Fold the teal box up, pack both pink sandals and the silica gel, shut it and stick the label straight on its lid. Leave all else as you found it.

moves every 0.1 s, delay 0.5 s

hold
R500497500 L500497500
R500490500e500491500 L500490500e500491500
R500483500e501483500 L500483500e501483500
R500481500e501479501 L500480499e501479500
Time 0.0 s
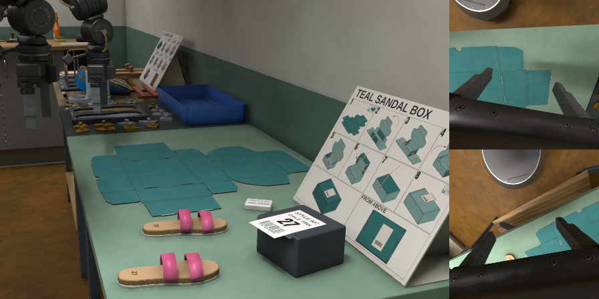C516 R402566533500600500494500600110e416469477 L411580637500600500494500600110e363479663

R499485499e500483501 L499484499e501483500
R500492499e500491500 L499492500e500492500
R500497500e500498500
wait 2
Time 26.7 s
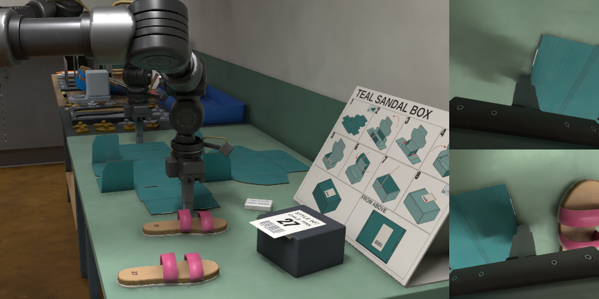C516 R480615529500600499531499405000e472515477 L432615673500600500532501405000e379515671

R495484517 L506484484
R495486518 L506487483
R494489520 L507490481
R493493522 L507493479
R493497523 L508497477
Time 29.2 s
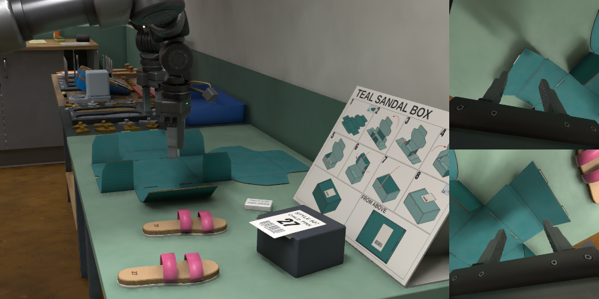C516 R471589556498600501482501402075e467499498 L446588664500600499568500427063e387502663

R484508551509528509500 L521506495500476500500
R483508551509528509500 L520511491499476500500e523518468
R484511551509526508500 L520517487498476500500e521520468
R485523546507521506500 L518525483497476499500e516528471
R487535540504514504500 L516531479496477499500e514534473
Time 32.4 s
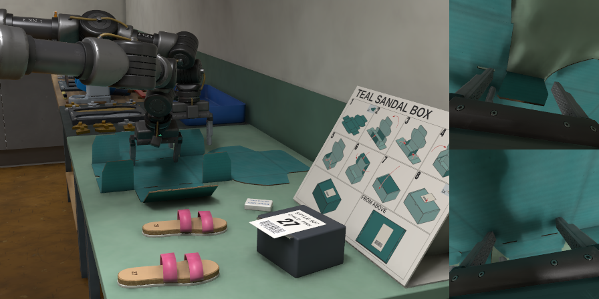C516 R451614618487590541405500469110e452535531 L475608639503600492595500532099e414526624

L472479492503500503500e485468523
L468484491503500505500e485473519
L464491490500500506500e486479517
L463497490498500507500e487486516
L464504491498500507500
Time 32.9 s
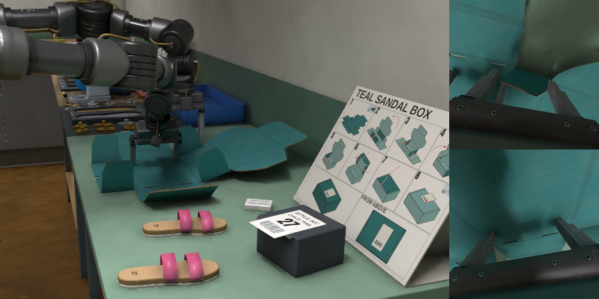C516 R451614618487590540405500469110e453535531 L470600637502600496595499532088e410516636

L468509492498500506500
L473512493498500505500
L479508494498500504522e493501509
L485494495e494485502
L484484494499500501500e490479505
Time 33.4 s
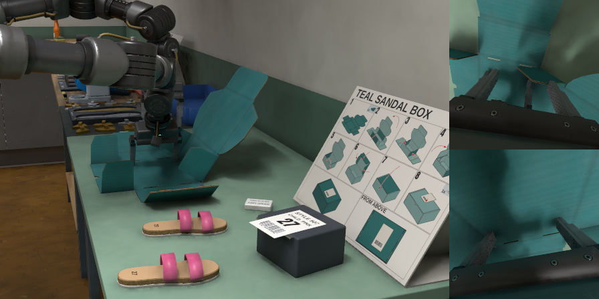C516 R451614618487590540405500469110e452535531 L453592632497600499595503532088e401503648

L472488490498500498500e480487518
L459498487497500496500
L452502487496499495500
L455508488496499494500
L468526490497500496500
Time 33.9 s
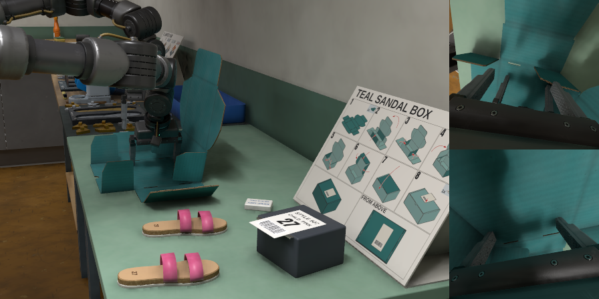C516 R451614618487591540405500469110e452535531 L442591628493600497595508531109e396500653

L482541494
L493545498
L499535500499500500478
L502519501
L505502503501500500500
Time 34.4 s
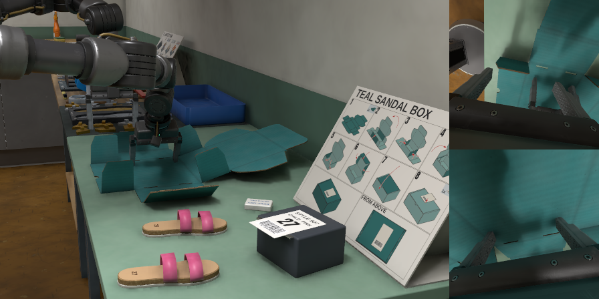C516 R451614618487591540405500469110e452535531 L421592621503600493595500532110e382499666

L509488504502500501500
L514479505503500501500
L520477507503500500500
L524477508504500500500
L529479510505500499500
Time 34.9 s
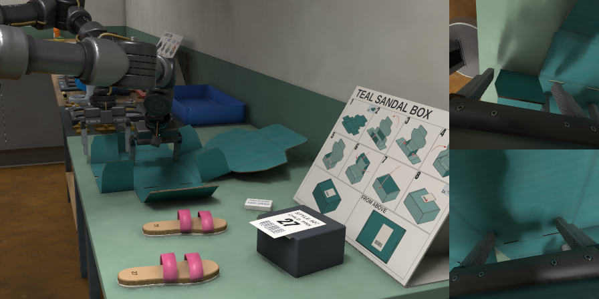C516 R451614618487591540405500469110e453535531 L418608620503600492595500532097e382512669

L533483512505499498500
L535488512503500497500
L536494513502500495500
L535500512502500494500
L532504511502500495500e509501491
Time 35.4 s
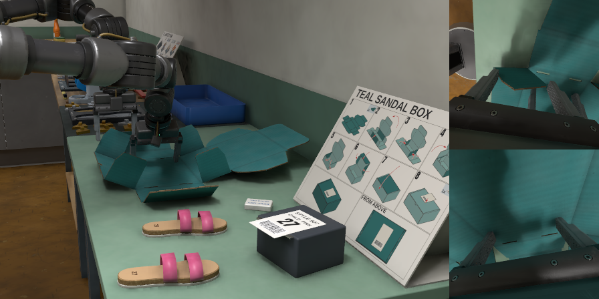C516 R451614618487591540405500469110e452535531 L425597623501600497595500531088e385505665

L527508509e510502490
L520508507
L510506504
hold
hold
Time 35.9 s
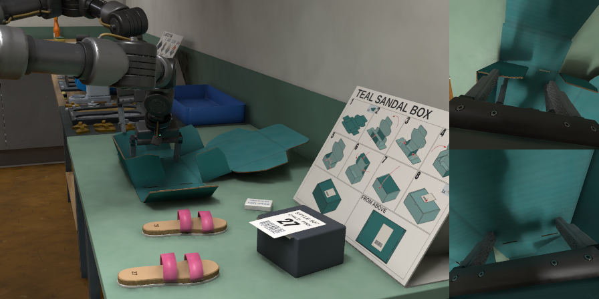C516 R451614618487591540405500469110e452535531 L442593629506600502595493531088e391502659

hold
R502486490499499500460 L502503501
R505465481499499500460e518477477
R509451477500500500460e521467473
R504450477500500500460e518466475
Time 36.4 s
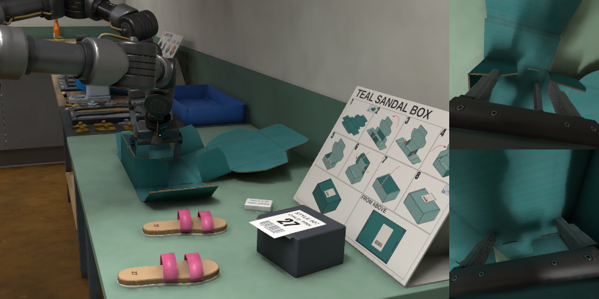C516 R451614618487590541405500469110e452535531 L449595631507600503595492531088e394503656

R486459479500499500460
R466471482500499500462
R455485484
R454499488
R468520500
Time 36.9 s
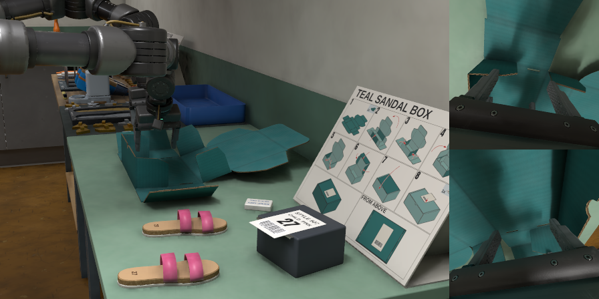C516 R453599610487591540405500469082e459528524 L449595631507600503595493531088e394503656

R485536513
R493546519
R495545519
R497529512
R499510505500500500500
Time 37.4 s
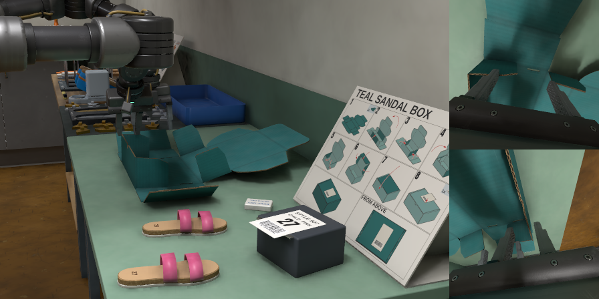C516 R434590602487590541405501469036e463522517 L449595631507600503595492531088e394503656

hold
R500500500500500500464
hold
hold
hold
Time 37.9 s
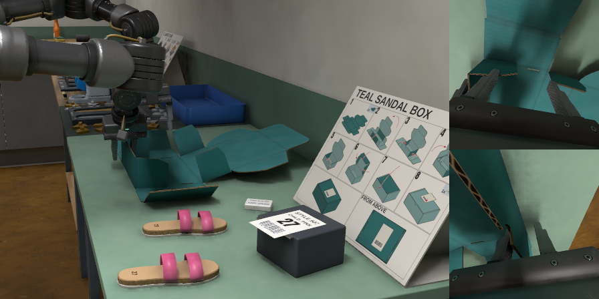C516 R431609610487591540405500469036e457535524 L449595631507600502595493531088e394503656

hold
hold
L501503501
R498503501
R498506502e498500503
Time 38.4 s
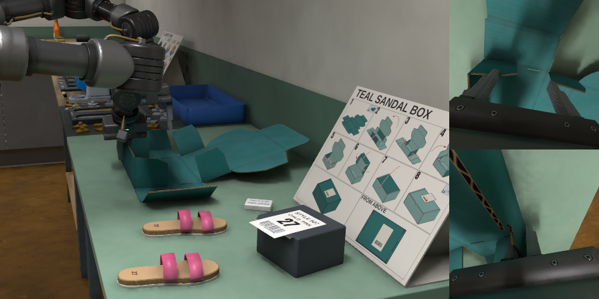C516 R431609610487591540405500469004e457535525 L449595631507600502595492531088e394503656

hold
hold
hold
L503494501500500499522
L505484501
L506477501
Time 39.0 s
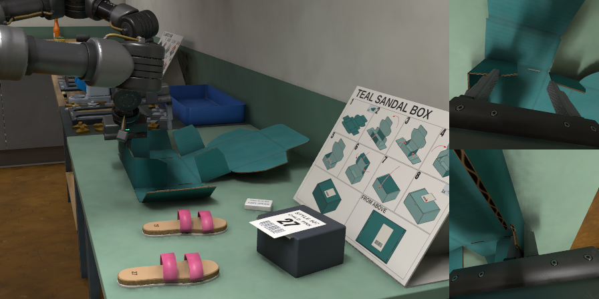C516 R431609610487591540405500469003e457535525 L449595631507600503595493531088e394503656

L507478502
L519487506498500501500
L532496511497500503500
L541502514496500504500
L543505514495500504500e532511455
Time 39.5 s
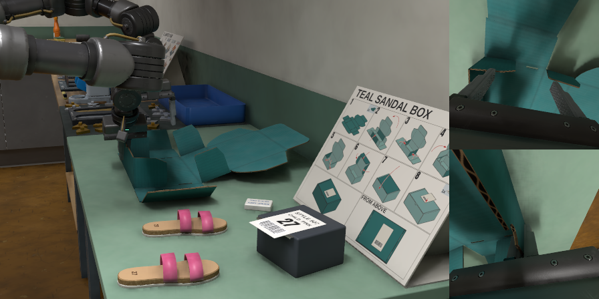C516 R431609610487590541405500469003e457535525 L450590631508600503595492531108e394501655

L533518510
L522532507498500501500
L510538505
L504534503500500500478
L500520501
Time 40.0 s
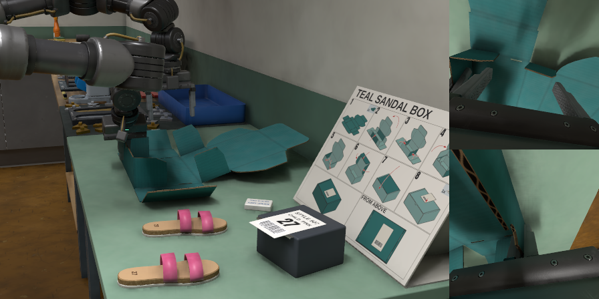C516 R431609611487590541405501469003e457535525 L464586636503600497595498531110e401500646

L497506499
L491494497501500500500
L484488496503500500500
L477485493503500502500
L471484491503500504500
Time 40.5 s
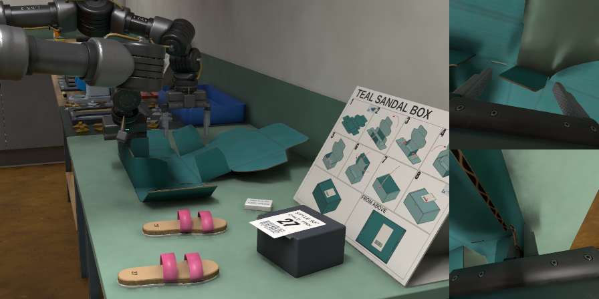C516 R431609611487590541405501469003e457535525 L472601638501600494595501531104e411513633

L468488490501500505500
L467493490499500505500
L467499491498500505500
L469503492498500505500e489496514
L474507493
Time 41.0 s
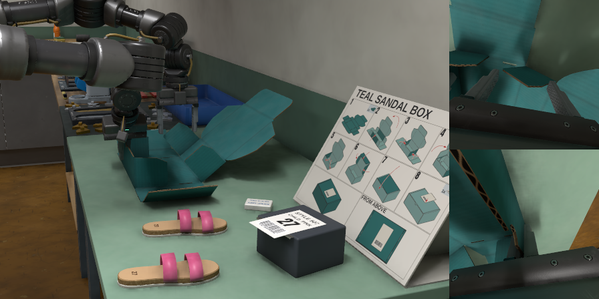C516 R431609611487590541405501469003e457535525 L465596635500600499595500531088e406508640

L480509494499500502486
L490510497501500497500
L499509499502500493500
L501507499501500495500
hold
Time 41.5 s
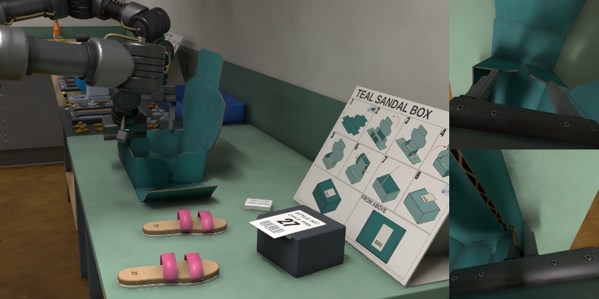C516 R431609611487590541405501469003e457535525 L448593630493600498595507531088e399502650

hold
hold
hold
R499506500498500501523
hold
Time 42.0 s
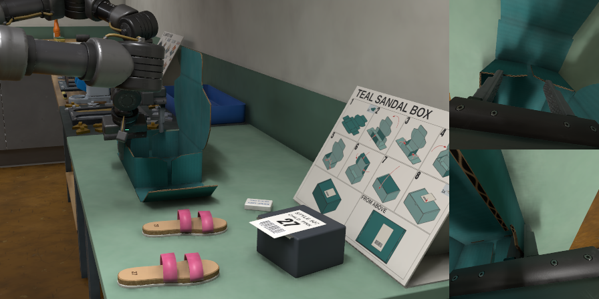C516 R431609611487590541405501469003e457535525 L444595629500600500595500531074e395503655

hold
hold
hold
hold
R503490496
R505471488
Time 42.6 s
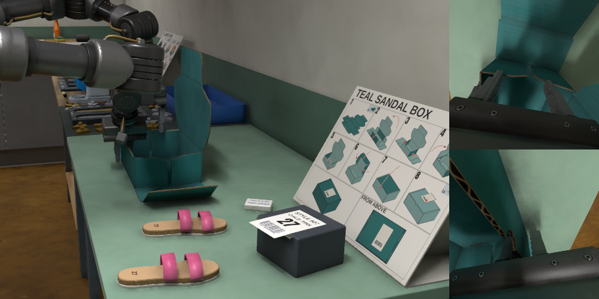C516 R430610611486591540405500469025e457536525 L444595629500600500595500531074e395503655

R507456481
R509448477500499499500
R514456470498493497474e514463476
R522475460495484495500e513467472
R528492452492476493500
R531501450491473492500
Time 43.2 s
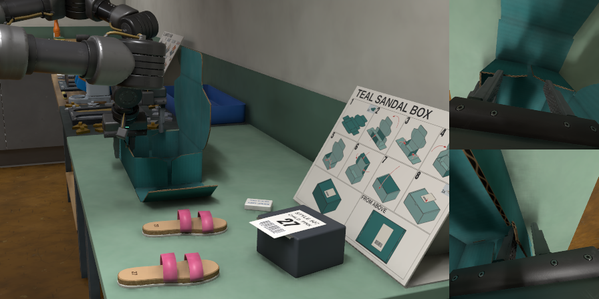C516 R431604608486591540405499469026e458532523 L444595629500600500595500531074e395503655

R531504450491472492500e506474477
R531505450491472491500e504471478
R530504451491473491500e503475479
R530505451491473491500
R531505451491472491500
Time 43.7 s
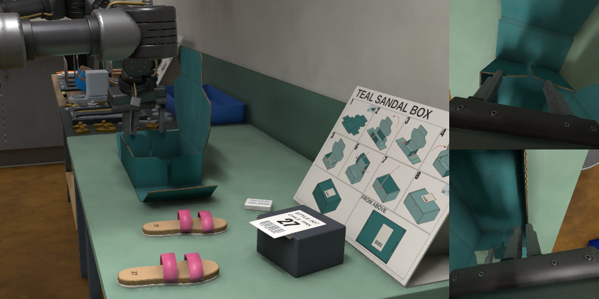C516 R440587590486594532413504450001e466516510 L444595629500600500595500531074e395503655

R530506451492472492500
R530507452494471493500
R529509454496471496500
R528512455498470498500
R527514457500470499500
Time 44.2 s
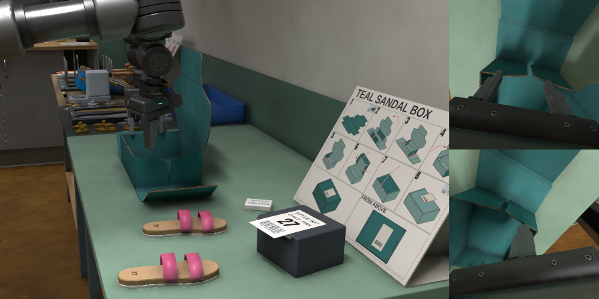C516 R457589564492599511450505413000e468504498 L444595629500600500595500531074e395503655

R525523464500474500500
R520538478500482500500
R515545491499490500500
R509541499
R505528503
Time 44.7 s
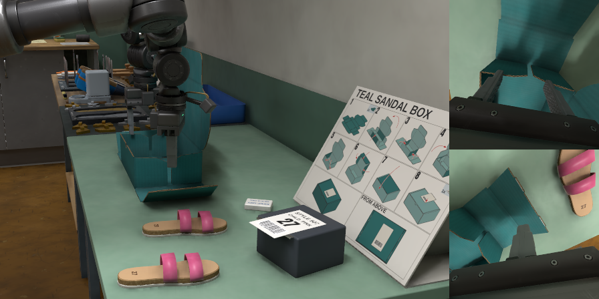C516 R472593538500600500502500400000e470501482 L444595629500600500595500531074e395503655

R502513502
hold
hold
R500501501
R499501505503500501500
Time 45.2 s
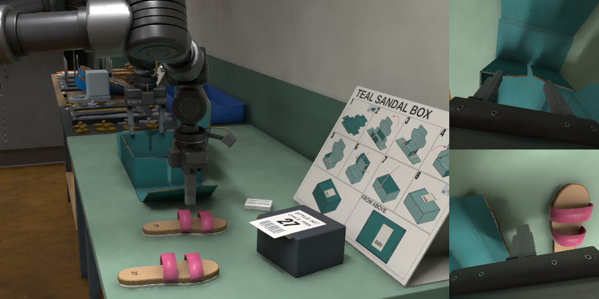C516 R482611527499600499531499405000e472513476 L444595629500600500595500531074e395503655

R497500511507500502500
R494495520512500503500
R492486529516500505500
R491483533516500505500
R491488533514500504500
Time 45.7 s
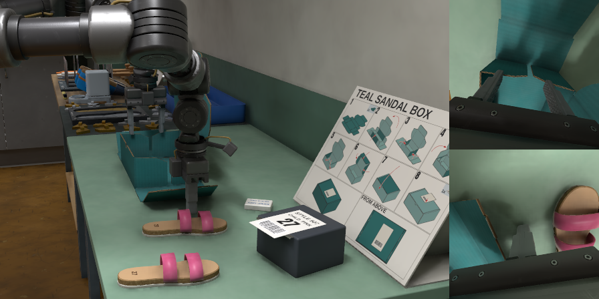C516 R482614528500600499530499405000e472515476 L444595629500600500595500531074e395503655

R492494528510500502500
R494494521505500499500
R496489515502501496520
R498482509499501493500e500483506
R498477508498501489540e499477511
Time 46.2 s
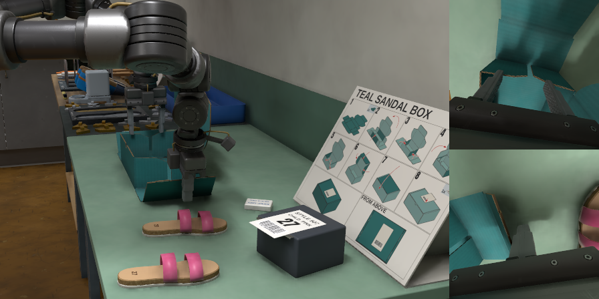C516 R479610539493598521530522407000e472517470 L444595629500600500595500531074e395503655

R497475512496502486529
R496477516494502484537
R496479519492502483500
R495482523490503485525
R494486527489503488500
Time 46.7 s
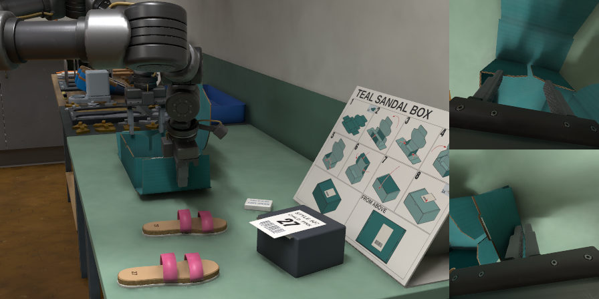C516 R476604548497595530530529409013e472515471 L444595629500600500595500531074e395503655

R494492530491502492500
R495499534
R495506534498500499500
R495511533
R495514529500500500496e489508528
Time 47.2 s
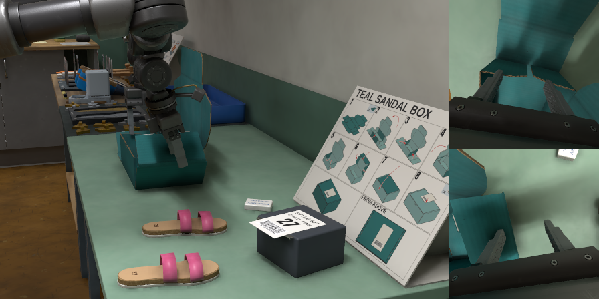C516 R473591557526595519532510406078e470502490 L444595628500600500595500531074e395503655

R497517519
R499519510500500500490
R500521504
R501520501500500500486
R501520499
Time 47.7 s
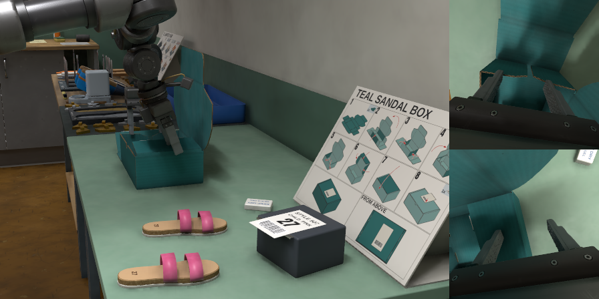C516 R469591573533594511531500405080e462501514 L444595628500600500595500532074e395503655

R502517497500500500486
R502515494
R500512494500500500490
R497508491499500500490
R495505491499500500490
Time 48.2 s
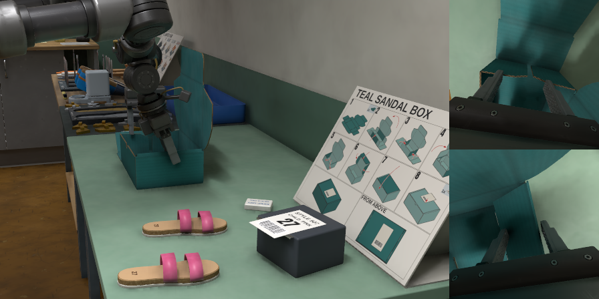C516 R468600579532594511531500405052e460508520 L444595628500600500595500532074e395503655

R498504492499500501490
R500504495500500501490
R501503497499500500490
R501502499499499500493
R500502500499499501493
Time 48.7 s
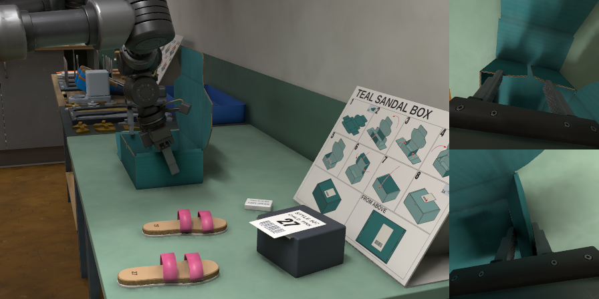C516 R468607576533594511531501405029e462512518 L444595628500600500595500531074e395503655

R500501501500500501494
R500501501500500501495
hold
hold
R500501502
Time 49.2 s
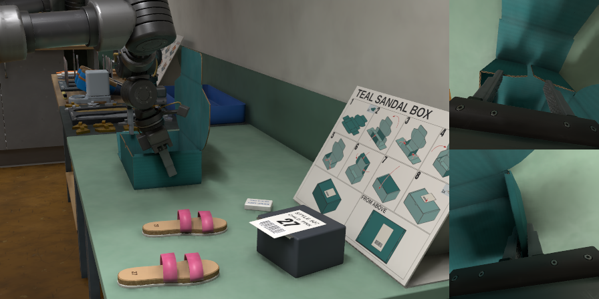C516 R468608573533594511531500405011e462512517 L444595629500600500595500531074e395503655

R500501502500500500508
R500506501
R500512501
R500517500
R501519500500500501508
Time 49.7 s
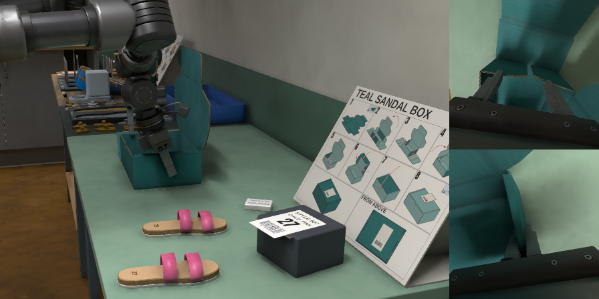C516 R468608573533594510530500405008e462512516 L444595629500600500595500531074e395503655

R501518501
R501517501
R502518501
R503518501
R503518501
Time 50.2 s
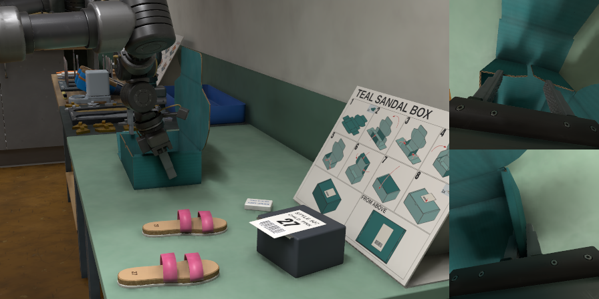C516 R468610573534594511530500405009e462514517 L444595628500600500595500531074e395503655

R503518501 L502507502
R504519502501499496500
R504519502
hold
hold
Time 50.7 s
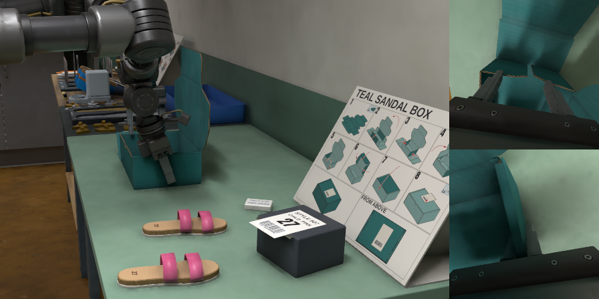C516 R467612573530595510530500405010e463516516 L444595628500600500595500531074e395503655

hold
R505512502502499495490 L499490505
R505505502 L495477508500502500460
R505504502 L494480513500512499460
L493493518500523499460
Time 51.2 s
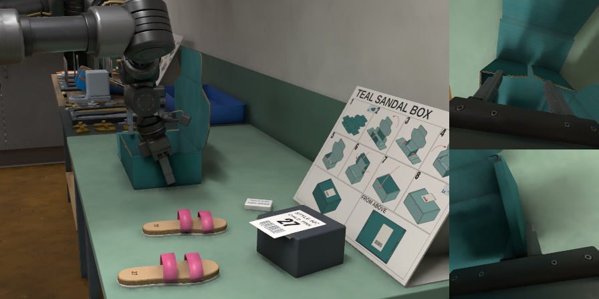C516 R467613573528595509530500405010e463517516 L444595628500600500595500531073e395503655

R504504501 L493501520500528500460
L493503520500529500460e490494508
R504505501501501496500 L494503519500530500460e490492507
L493503520500529500500
L492503521500529500500
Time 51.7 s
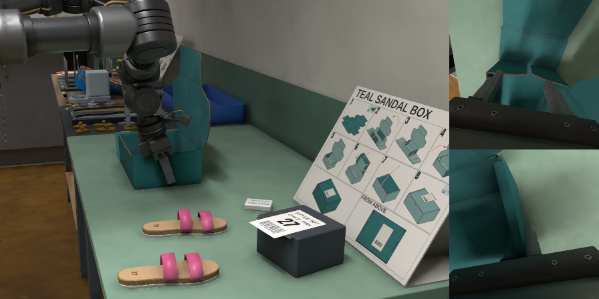C516 R467612573528595510531500405009e463516516 L442589632500600500597500524070e391499658

L493503521500529500500
L494505524500530500500
L495506528500529500500e489506511
L496508535500529500500e488509512
L497511542500529500500e488514513
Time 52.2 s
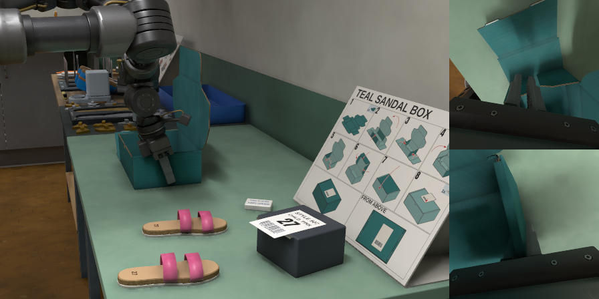C516 R467612573529595510531500405009e463516516 L437590642500600500596500471004e385496663

L498515546500529500500e491516511
L499520545500527500500e494520509
L503530533501520500500e502526504
L506541519501512500500e507534501
L507542507e509532498
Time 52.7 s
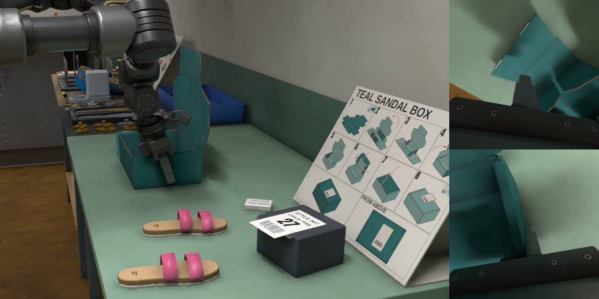C516 R467612573529595510531500405009e463516516 L433592656500600500567500426000e379497668

R504504500 L506536502
L504520500
L502506499
L501501499
hold
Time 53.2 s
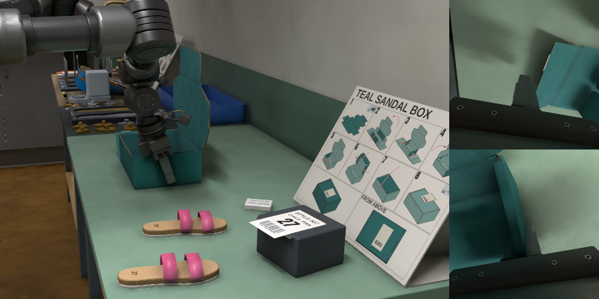C516 R467612573529595509531500405009e463516516 L433605675500600500532500405000e378510671

L501501499499500500500
L502500493495500499500
L503498485491500497500
L506491475486500495500
L510484469484500495500
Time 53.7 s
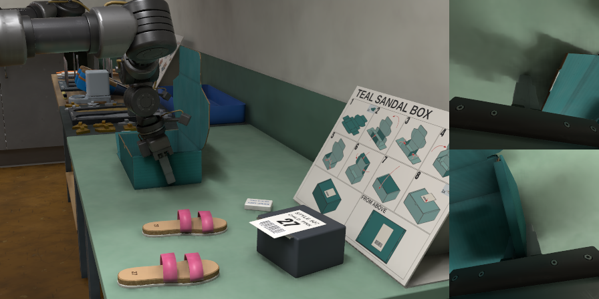C516 R467612573529595510531500405009e463516516 L435615676500600500531500405000e381517670

L512485467485500496500
L511492470488500496500
L508495476493500496500
L506492483499500496520
L504485489503499495500
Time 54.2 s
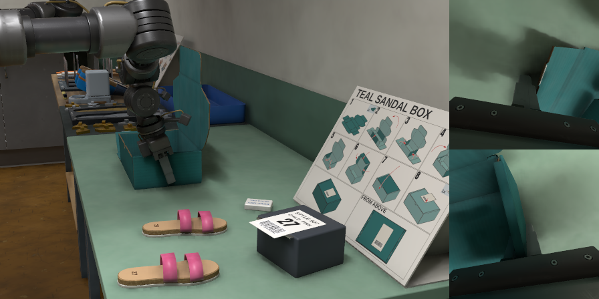C516 R467612573529595510531500405009e463516516 L436613670504599488531487406000e377517672

L503479493506498493539
L504476491509498491500
L505476487512498490532
L506478483515498491500
L508480481516498492524
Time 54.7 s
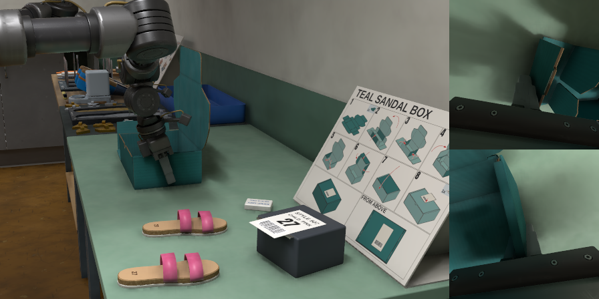C516 R467612573529595509531500405009e463516516 L441607656512595472529470409003e374517674

L510484477516498495500
L512489473514498498500
L514496470509499500500e535488474
L515503469504499500500e532494475
L515509470
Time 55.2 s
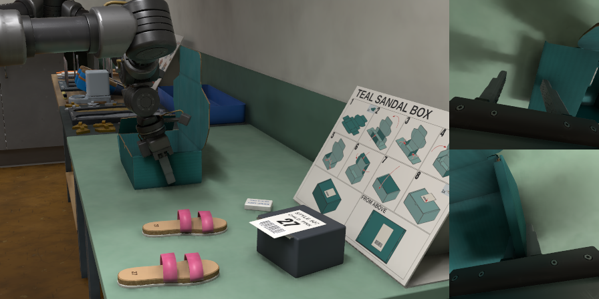C516 R467612573529595509531500405009e463516516 L442595650528596491529483406063e369510677

R503504502 L513514471500500500497
L510516479
L506517487500500500487
L503520494
L501521499500500500486
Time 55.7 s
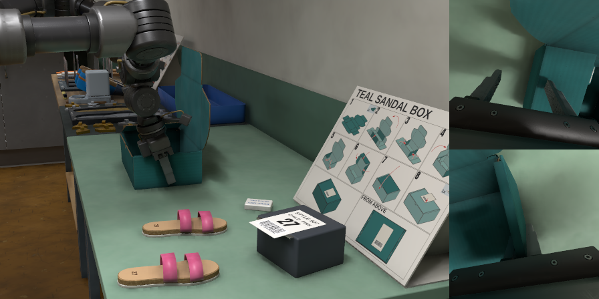C516 R467612572529595509529500404009e463516516 L448589636533594511531500405079e383503666

L500521501
L500519504500500500485
L499517506
L498514504500501500490
L494510505500500501462
